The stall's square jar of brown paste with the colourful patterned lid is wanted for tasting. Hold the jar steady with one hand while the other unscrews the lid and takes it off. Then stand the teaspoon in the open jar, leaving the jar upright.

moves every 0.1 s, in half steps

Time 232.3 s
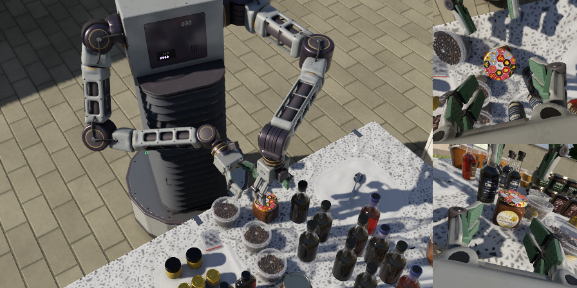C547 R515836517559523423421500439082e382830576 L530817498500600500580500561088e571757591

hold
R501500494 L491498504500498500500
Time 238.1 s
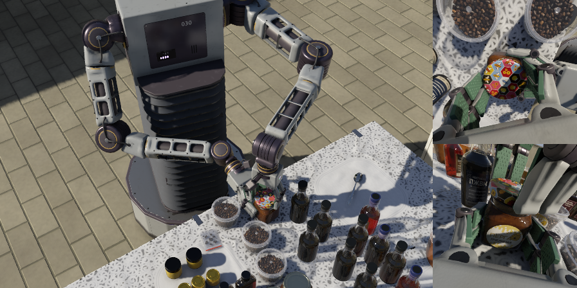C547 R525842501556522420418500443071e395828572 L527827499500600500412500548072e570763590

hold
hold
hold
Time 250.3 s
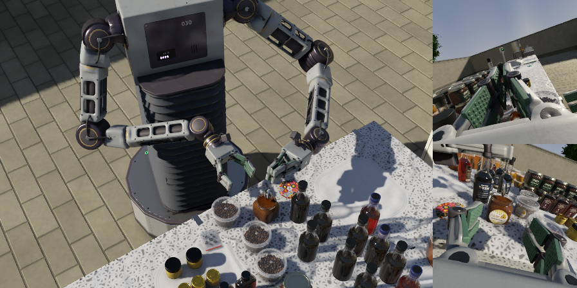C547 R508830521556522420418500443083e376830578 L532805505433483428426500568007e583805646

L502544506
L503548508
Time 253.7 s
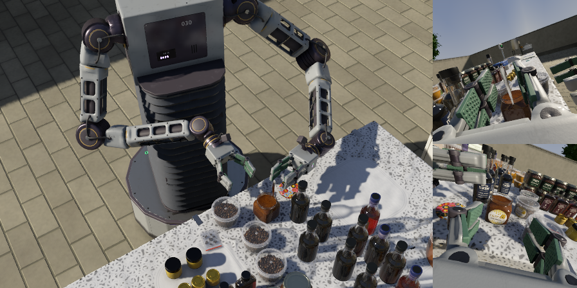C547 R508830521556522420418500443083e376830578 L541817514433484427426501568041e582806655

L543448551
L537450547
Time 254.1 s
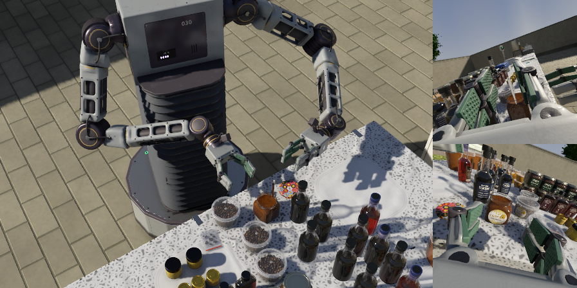C547 R508830521556522420418500443083e376830578 L550807523433484427426501568041e588797664

L505484511
hold
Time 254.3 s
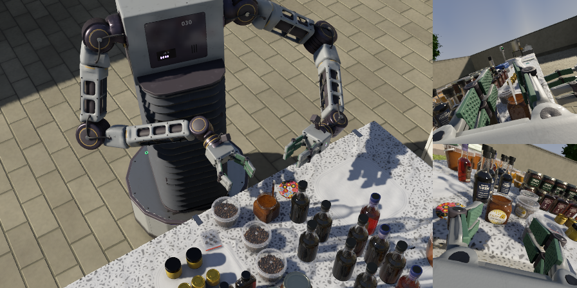C547 R508830521556522420418500443083e376830578 L551806525433484427426501568041e588796665

hold
hold
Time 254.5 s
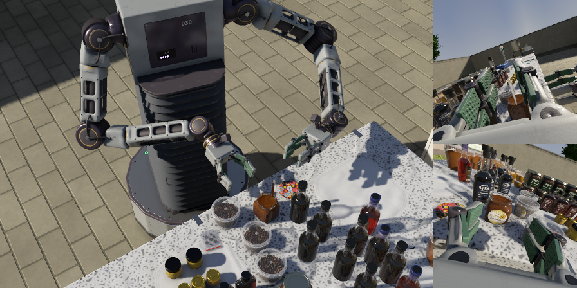C547 R508830521556522420418500443083e376830578 L551806525433484428426501568040e588796665

L498498501
hold
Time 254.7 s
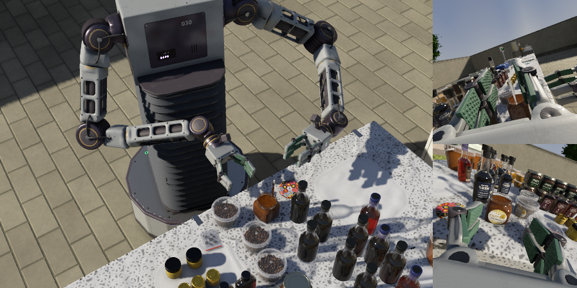C547 R508830521556522420418500443083e376830578 L551806524433484428426501568040e588796665

hold
hold
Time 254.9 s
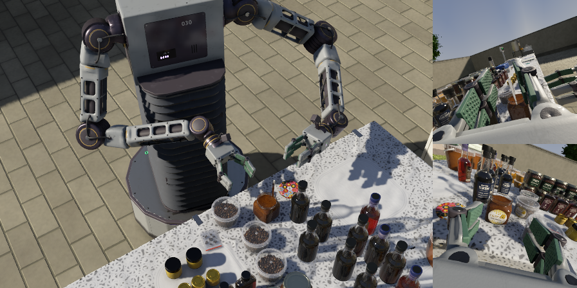C547 R508830521556522420418500443083e376830578 L551806524433484428426501568040e588796665

hold
hold
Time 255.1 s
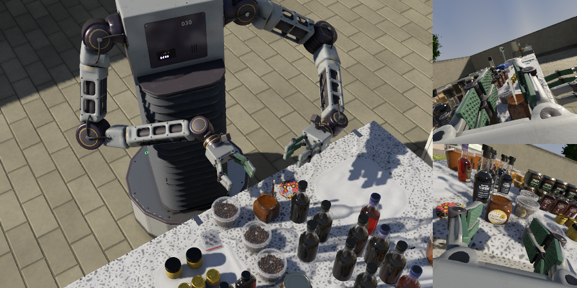C547 R508830521556522420418500443083e376830578 L551806524433484428426501568040e588796665

done
